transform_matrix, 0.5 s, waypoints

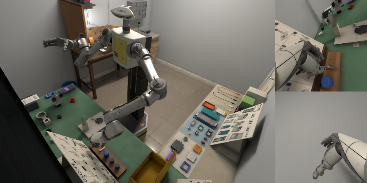R 612 -4 555, 66 75 4, 71 -65 27, 104, tips 9 -10 133, 25 112 135, 7 113 135, -11 113 131. L 616 524 93, 0 0 -100, -72 69 -1, 22, tips 15 -32 134, 25 -70 135, 7 -69 135, -11 -43 71. Base. Camera 792 1043 956, -52 -59 -62, -78 62 7
right matrix: -0.230 0.712 0.664 0.612 0.154 -0.647 0.747 -0.004 0.961 0.274 0.039 0.555; gripper: 0.104; thumb: 0.009 -0.010 0.133; index: 0.025 0.112 0.135; middle: 0.007 0.113 0.135; ring: -0.011 0.113 0.131
left matrix: -0.691 -0.722 0.004 0.616 -0.722 0.691 -0.003 0.524 -0.001 -0.005 -1.000 0.093; gripper: 0.022; thumb: 0.015 -0.032 0.134; index: 0.025 -0.070 0.135; middle: 0.007 -0.069 0.135; ring: -0.011 -0.043 0.071
base: 0.000 0.000 0.000

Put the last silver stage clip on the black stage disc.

right matrix: -0.231 0.711 0.664 0.612 0.153 -0.647 0.747 -0.004 0.961 0.274 0.040 0.554
left matrix: -0.687 -0.727 -0.001 0.617 -0.727 0.687 0.002 0.525 -0.001 0.002 -1.000 0.041; gripper: 0.021; thumb: 0.016 -0.032 0.134
